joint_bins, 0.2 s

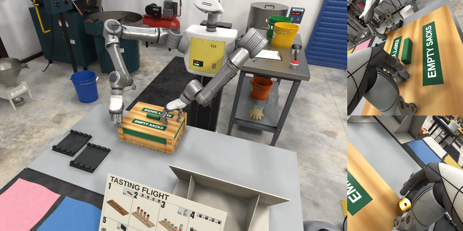R joints 88 76 -114 111 49 -27 65, 668 -333 129, -1 -1 -100, 96 29 -1, 44, tips 14 21 134, 25 81 135, 7 81 135, -11 43 71. L joints 113 31 -133 104 -23 -5 142, 547 -74 129, 1 -1 -100, -44 90 -1, 50, tips 13 -18 134, 25 -84 135, 7 -84 135, -11 -84 131. Torso joints 716. Base. Camera 1509 256 918, -76 -25 -60, -33 94 2

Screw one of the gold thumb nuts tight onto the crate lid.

144 124 108 122 163 154 77 107 128 128 128 128 128 128 128 128 128 128 128 128 128 128 128 128 128 128 128 121 128 128 128 128 128 128 128 128 128 128 128 128 128 128 128 128
